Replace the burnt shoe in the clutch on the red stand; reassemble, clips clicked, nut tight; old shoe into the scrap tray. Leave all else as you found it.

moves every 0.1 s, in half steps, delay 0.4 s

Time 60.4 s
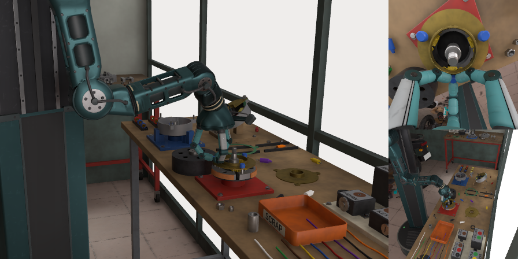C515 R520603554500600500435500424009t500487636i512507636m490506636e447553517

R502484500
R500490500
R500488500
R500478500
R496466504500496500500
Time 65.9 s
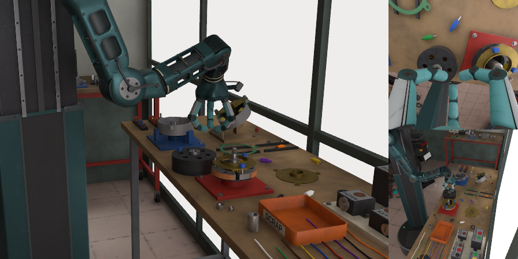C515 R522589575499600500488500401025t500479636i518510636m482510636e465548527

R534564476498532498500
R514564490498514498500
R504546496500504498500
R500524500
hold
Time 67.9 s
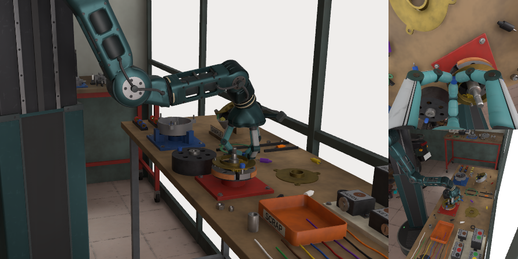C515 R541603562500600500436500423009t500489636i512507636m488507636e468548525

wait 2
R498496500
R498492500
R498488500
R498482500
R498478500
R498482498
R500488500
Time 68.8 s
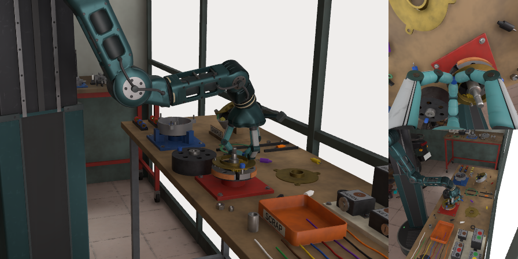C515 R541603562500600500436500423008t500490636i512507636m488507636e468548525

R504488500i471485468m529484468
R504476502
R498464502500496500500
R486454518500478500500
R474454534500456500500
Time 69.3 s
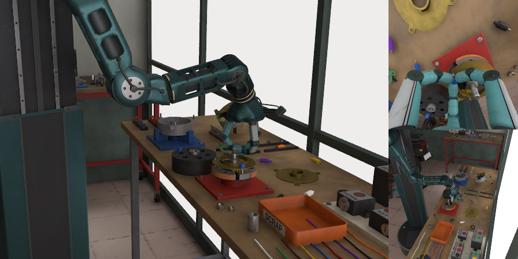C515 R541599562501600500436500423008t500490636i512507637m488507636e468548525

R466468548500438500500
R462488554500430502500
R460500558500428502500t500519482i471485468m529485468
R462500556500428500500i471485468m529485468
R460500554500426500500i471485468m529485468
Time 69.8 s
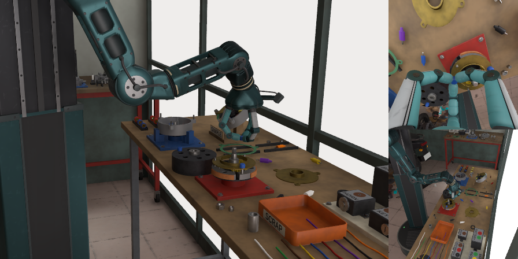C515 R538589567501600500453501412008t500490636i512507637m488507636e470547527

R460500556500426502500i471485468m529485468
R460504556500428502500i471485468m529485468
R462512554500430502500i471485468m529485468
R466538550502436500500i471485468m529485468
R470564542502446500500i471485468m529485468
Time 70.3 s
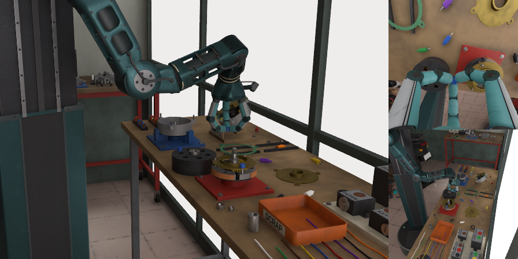C515 R528589581501600500516500401008t500490636i512507637m488507636e474543533

R482578524500468500500i471485468m529485468
R494574508500488500500i471485468m529485468
R500556498i471485468m529485468
R500536498i471485468m529485468
R502518500i471485468m529485468
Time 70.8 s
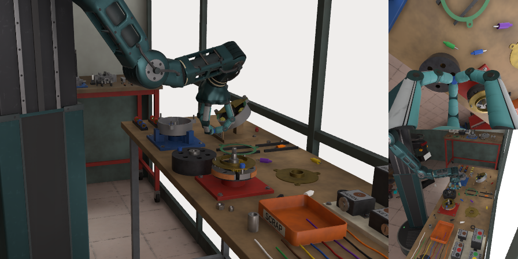C515 R519600594500600500566500425008t500490636i512507637m488507636e477539542

R500506500i471486468m529485468
Ri471486468m529485468
Ri471486468m529485468
Rt500515487i476488477m524488477
Rt500505496i490495494m510495494
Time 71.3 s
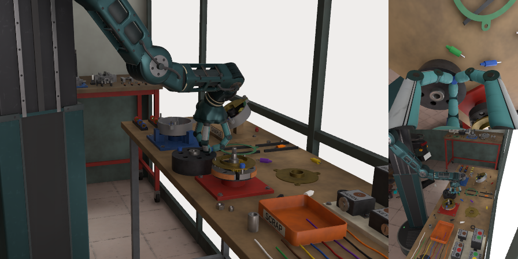C515 R519609594500600500567500426008t500490636i512507637m488507636e478538543

Rt500499500i500500501m500500501
Rt500498500i501501500m499501500
Rt500498500i502501500m498501500
Rt500498499i502501499m498501499
Rt500494499i505503499m495503499
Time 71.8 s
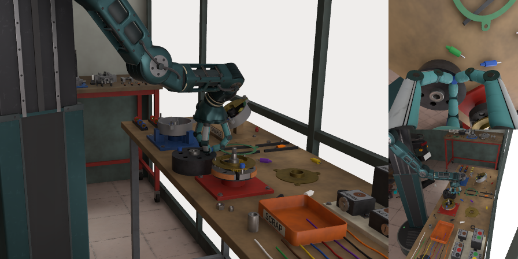C515 R519609594500600500567500425009t500489636i511507637m488507637e478538543

Rt500493500i505503499m494504499
Ri504502500m496502500
Rt500497501m499500500
hold
hold
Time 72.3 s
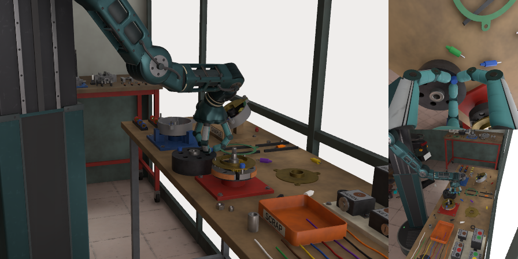C515 R519609594500600500567500425020t500483635i516509636m483510636e478538543

R500498500
hold
R500494500
R500470500
R500440498
R504414490500506500500
R508406476500518500500
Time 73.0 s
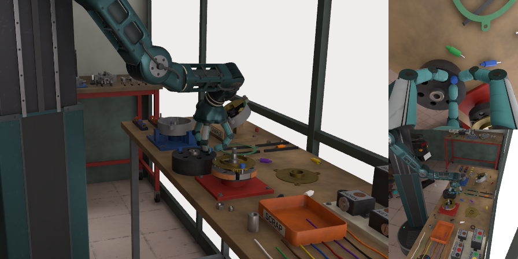C515 R519609594500600500567500425024t500480636i518510636m482510636e478538542

R518432448500540500500
R526466422500560502500
R532492406500570502500
R534498406500572500500
R534502406498572500500
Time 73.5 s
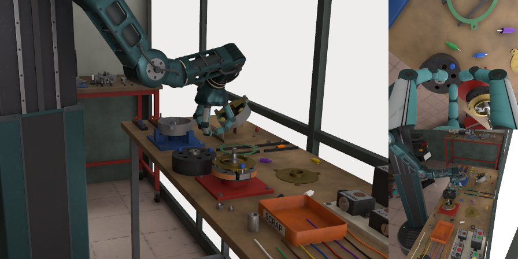C515 R520591591501600501560500420024t500480636i518510636m482510636e475541538

R532500408498572500500
R532500408498572500500
R534502408500572500500
R534508408500572500500
R532518412498568500500
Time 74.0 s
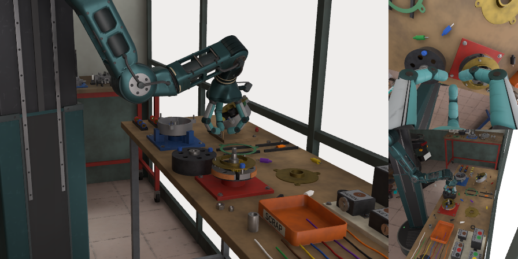C515 R529589565500600501497501400024t500480636i518510636m482510636e468548525

R524544432498552498500
R514566456498534498500
R506566480498516500500
R502548494
R500524500
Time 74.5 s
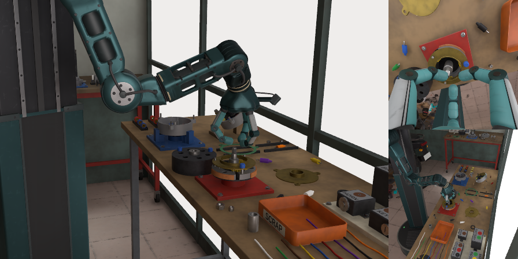C515 R536591544500600501444501417024t500480636i518510636m482510636e463550517

Rm500500501
R500502502
hold
Rt500503500i498499500m502499501
Rt500505500i496497500m504498500
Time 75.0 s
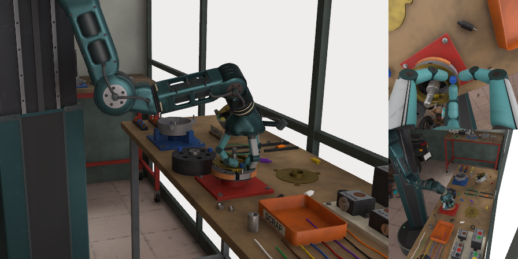C515 R537603540500600500435500424024t500480636i518510636m483510635e461551517

hold
Rt500504500i496497500m504498500
Rt500504500i496497500m504498500
Ri496497500m504498500
Rt500499500i495497500m504498500
Rt500503497i495497496m505497496
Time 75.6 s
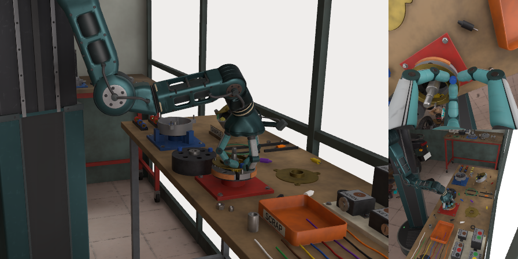C515 R537603540500600500436500423015t500485636i514508637m486508636e461551517

Rt500512491i484491485m516491486
Rt500520484i476486473m525486474
Rt500520484i475485472m525485473
hold
Rt500521483i474485470m527484471
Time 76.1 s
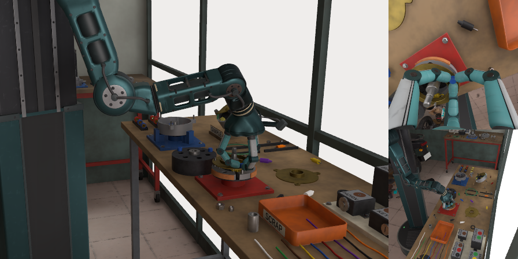C515 R537603540500600500436500423009t500487635i510506636m488507636e461551517

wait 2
R500496502
R500490502
R500486502
R500482502
R500480502
R500486500
R500488500t500518485i476486474m524486475
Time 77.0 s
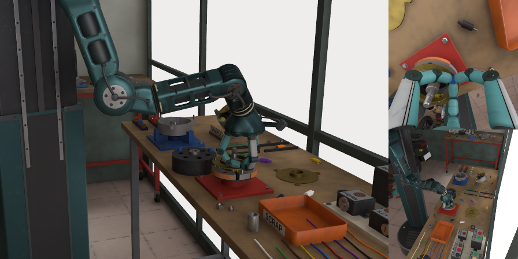C515 R537603540499600500436500423008t500488636i510506637m488507636e461551517

R502488498t500514488i479488479m520488480
R500480498
R498470502500498500500t500514489
R486456516500482500500
R470450532500464500500
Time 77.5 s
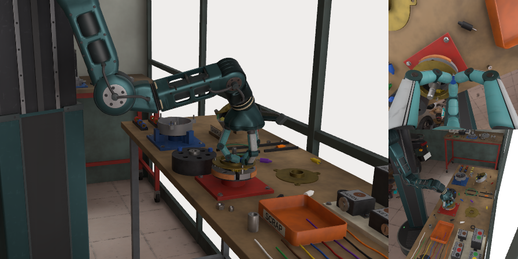C515 R537599541500600500436500423008t500488636i511506637m488507636e461551517

R456464548500446500500
R448486558500436500500t500516487i477487476m523487477
R444500562500430502500t500518485i475485472m525485473
R444500562500428502500t500520482i473484468m527484469
R444500562500428502500
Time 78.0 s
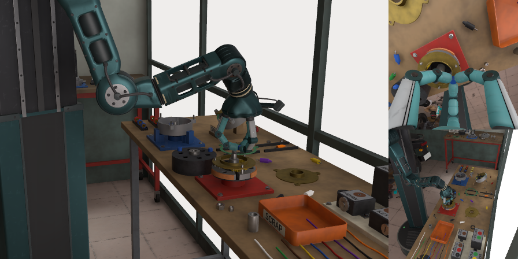C515 R533589545501600500449500414008t500488636i510506637m488507636e462550518

R444500562502428500500
R444504562502430502500
R446512560500432502500
R454540552500440502500
R464568540502452500500t500519484i474485471m526485472
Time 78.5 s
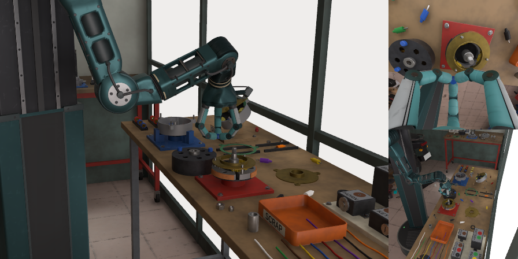C515 R518589562501600500516500401008t500488636i511506636m488507636e461550522

R480580522502474500500i474485470m526485471
R492572508t500520483i473484468m527484469
R500554500
R500536498
R500518498500500500500t500517486i476486473m524486474
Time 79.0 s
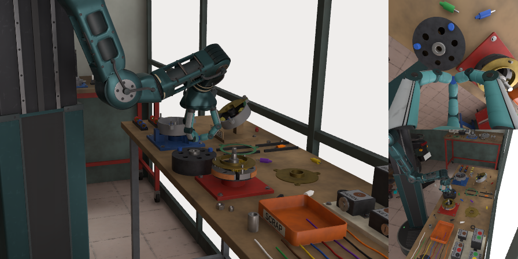C515 R508599574500600500558500418008t500488636i511506637m488507636e461550527

Rt500514489i479488479m521488480
Rm520488480
Rm520488480
hold
hold
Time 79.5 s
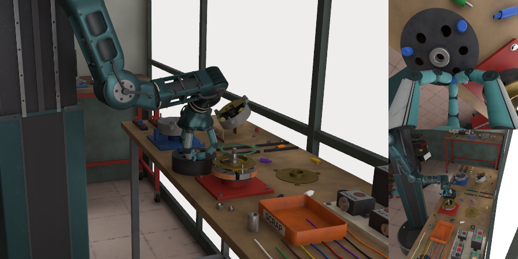C515 R507609574500600500559500419008t500488636i510506637m488507636e461550527

Rt500507495i488493490m511493491
R500498500t500501500i499500500m501500500
Rt500499500i501500500m499500500
Rt500498500i501501500m499501500
Rt500498499i502501499m499501499
Rt500497499i502501499m498501499
Rt500493500i507504500m495503500
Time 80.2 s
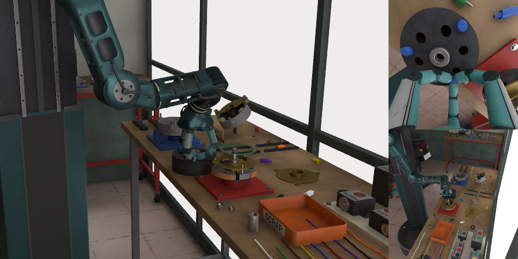C515 R507609574500600500559500419010t500487636i511507637m487507637e461550526

Rt500495501i505503500
Rm497502500
hold
hold
hold
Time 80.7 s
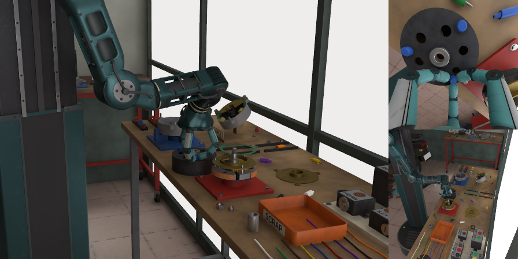C515 R507609574500600500559500419022t500480636i517510637m483510637e461550526

hold
hold
R500490500
R500472500
R500460500
R500458500
R500468500
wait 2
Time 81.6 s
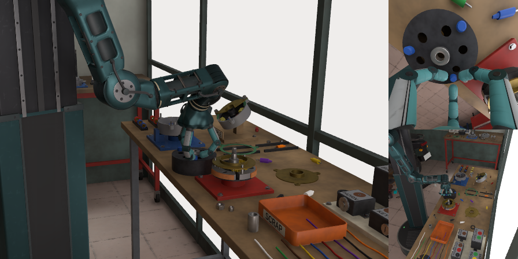C515 R508605574500600500559500419024t500480637i518510637m482510636e461550526

hold
hold
R500470500t500498500i502501500m498501500
R504440496500502500500t500492500i507504500m493504500
R522424482500514500500t500487501i511507502m489507502
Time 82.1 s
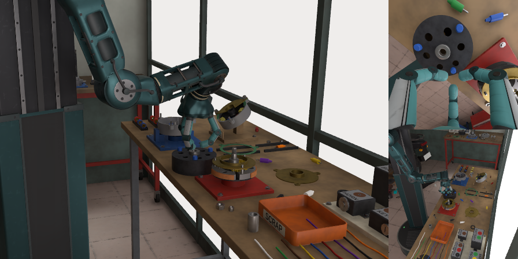C515 R508600574500600500559500419024t500480637i518510637m482510636e461550527

R544432462500530500500t500486507i515508510m485508510
R568458444500544500500t500483515i512507513m484509516
R582486430500552500500t500482514i516509512m484510513
R588506426500556500500t500481508i516509507m484509507
R584518430500554500500t500484502i518510503m485509502
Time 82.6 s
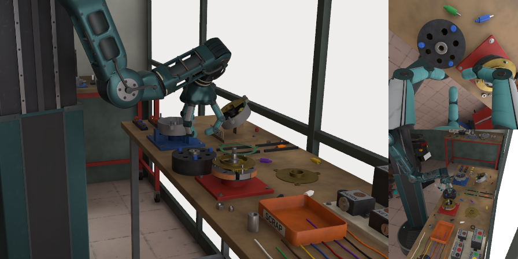C515 R512587571500600500551500414047t500468638i527516639m473516639e464549526

R560534450498538500500t500483500i517510501m484509500
R532546472498522500500t500484500i514508500m487508500
R510536490t500489500
Ri504502500
R500500500
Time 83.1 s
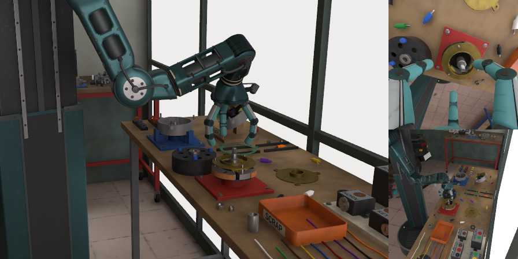C515 R531589554500600501509501400102t500441652i552530652m448530653e471547521

R500498500500500498500
R500500500
hold
hold
hold
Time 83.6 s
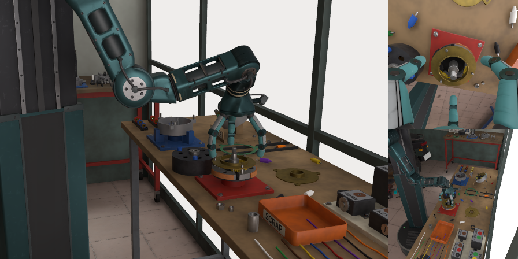C515 R533593552500600500505500400122t500431652i560535652m440534653e470547520

R500518500
R500534500
R500536500
R500524500
R500514500
hold
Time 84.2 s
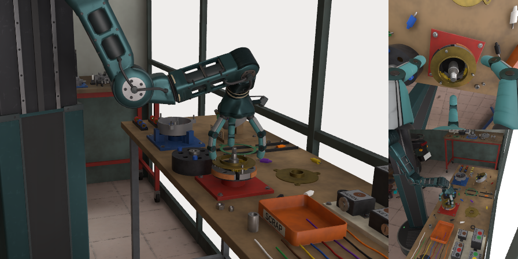C515 R533597552500600500505500400122t500431652i560535652m440535653e470547520

hold
hold
hold
hold
R498498500
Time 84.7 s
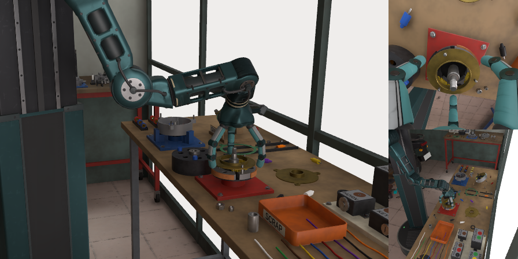C515 R533600552500600500505500400122t500431652i560535652m440535653e469548520

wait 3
Rt500509500i495497500m504498500
hold
Rt500507500i495497500m504498500
Rt500501500i495497500m504497500
Rt500495500i495497500m504497500
Ri495497500m504497500
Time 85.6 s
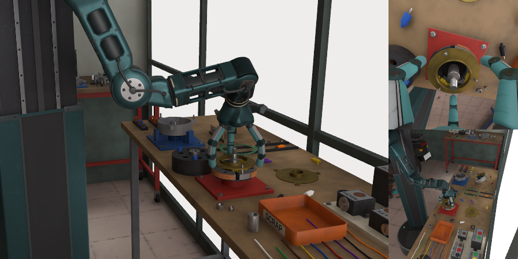C515 R533600552500600500505500400111t500438652i556532652m443533652e469548520

Rt500500501
Rt500506501i492495501m508495501
hold
R500502500t500507499i491495500m509495500
Ri492495500m508495500
Rt500505500i493496500m508495500
Rt500506500i491495500m509495500
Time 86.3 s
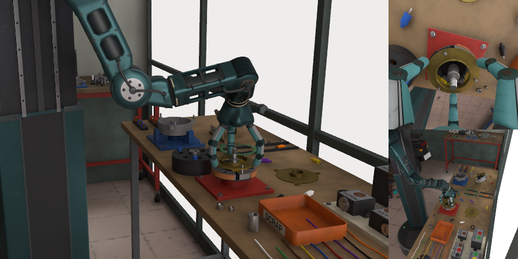C515 R533599552500600500505500400103t500438653i550529652m448530653e469548520

Rt500507500i489494499m510494500
Rt500507499i487493499m512493499
Rt500506500i486492499m513492499
Rt500506500i485491499m514492499
Rt500507500i484491498m516491499
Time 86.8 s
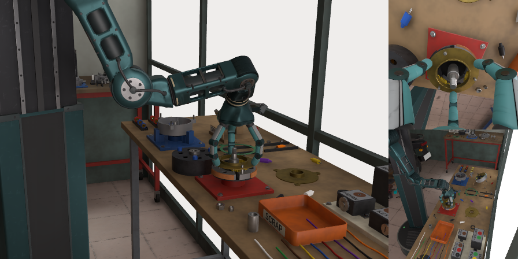C515 R533599552500600500505500400093t500446653i547527652m452528652e470548520

Rt500508499i482490497m517490498
Rt500509499i481489497m518489498
Rt500510499i480488497m520489498
Rt500511499i479488497m521488498
Rt500512499i477487496m522487497
hold
R498502500
R498494500
R500486500
R500476502
R498460502
R498438500
R490434512500496500500
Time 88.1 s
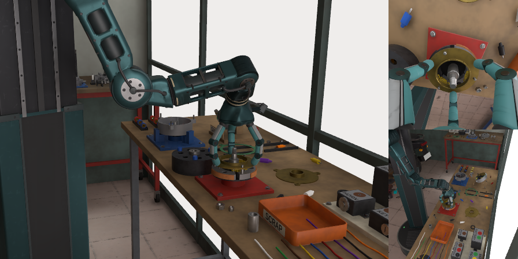C515 R533598552500600500505500400092t500447653i547527652m452528652e469548520

R474444536500488500500
R456468562500478500500
R442486578500472500500
R434496586500470502500
R434498588500470502500
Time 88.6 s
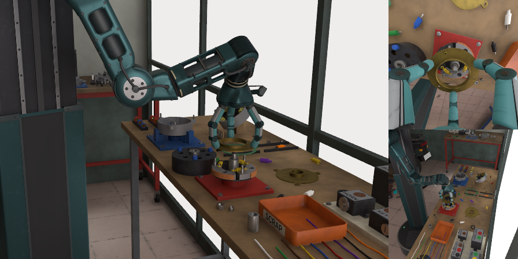C515 R530585555501600500509500400092t500447653i547527652m452528652e471547522

R436504586500470500500
R438514582500472500500
R448538568502476500500
R468566544502484500500
R484576520
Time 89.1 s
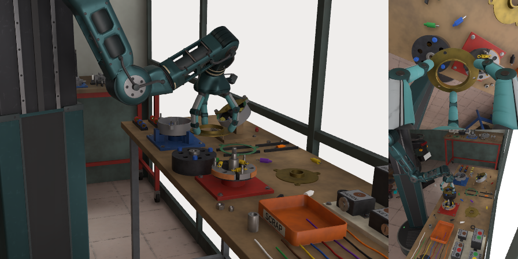C515 R515584577500600500534500406092t500447653i547527652m452528652e466547529

R494562506
R498542500
R500530498
R500518498
hold
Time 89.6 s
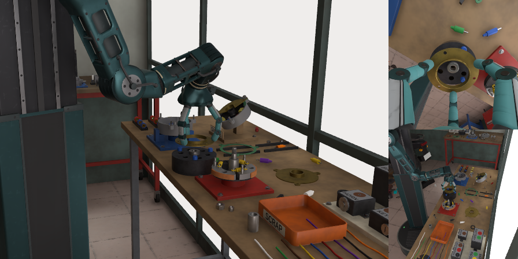C515 R507599588500600500545500411092t500447653i547527652m452528652e463548532

R500500500500498500500
hold
hold
hold
hold
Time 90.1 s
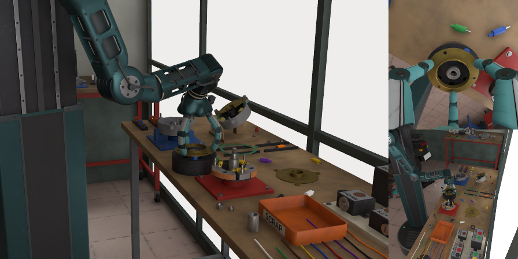C515 R507602587500600500545500411092t500447653i547527652m452528652e462548532

hold
R500502500t500508500i486492499m514492499
Rt500501500i498499500m502499500
R500500500t500499500i501500500m499500500
Rt500498500i502501500m498501500
Rt500497500i503501500m497501500
Rt500496500i503502500m497502500
Rt500490500i508504500m492505500
Rt500486499i509505500m488507500
Rt500486499i507504500m489507500
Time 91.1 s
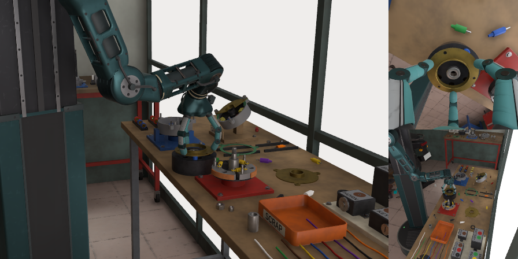C515 R507602587500600500546500411094t500446653i548528652m451528652e462548532

Rt500494500m497502500
Rt500501500m502499500
hold
hold
hold
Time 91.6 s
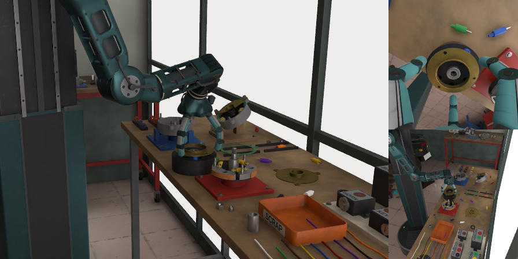C515 R507602587500600500546500411119t500431652i557533653m440534653e462548532

hold
hold
R500494500
R500482500
R500478500
R500484500
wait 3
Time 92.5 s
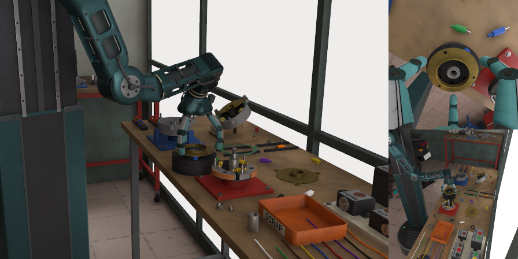C515 R507600587500600500546500411117t500433652i557533653m442533653e463548532

R500474500t500504500i497498500m504498500
R502446496500504500500t500510500i492495500m509495500
R514432480500522500500t500511500i490494500m510494500
R528438462500540502500t500509500i490494500m510494500
R540462446500556502500t500505500i490494500m510494500
